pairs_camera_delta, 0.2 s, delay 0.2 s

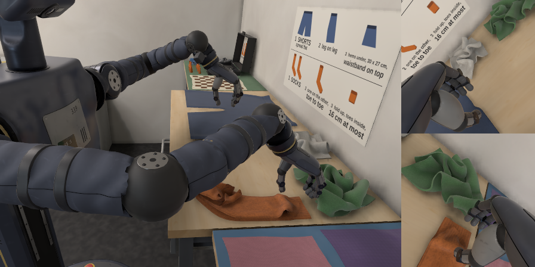R 242 139 679, -4 89 45, 100 1 6, 48, tips 15 15 124, 21 79 125, 4 79 125, -13 79 122, -27 81 109. L 88 -110 925, -1 88 48, -99 -6 9, 35, tips 15 -22 124, 21 -72 125, 4 -72 125, -12 -72 122, -28 -74 110. Base. Camera 624, 4 -89 -45

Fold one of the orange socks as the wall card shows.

R: position x=+0 y=+0 z=+0 grip=+1 thumb thumb_x=+0 thumb_y=+0 thumb_z=+0 index index_x=+0 index_y=+0 index_z=+0 middle middle_x=+0 middle_y=+0 middle_z=+0 ring ring_x=+0 ring_y=+0 ring_z=+0 little little_x=+0 little_y=+0 little_z=+0 | L: position x=-8 y=+21 z=-23 rotation rx=-1.7 ry=+5.3 rz=+4.2 grip=+1 thumb thumb_x=+0 thumb_y=+0 thumb_z=+0 index index_x=+0 index_y=-1 index_z=+0 middle middle_x=+0 middle_y=+0 middle_z=+0 ring ring_x=+0 ring_y=+0 ring_z=-1 little little_x=+0 little_y=+1 little_z=+0 | base forward=+0 left=+0 turn_left=+0.0
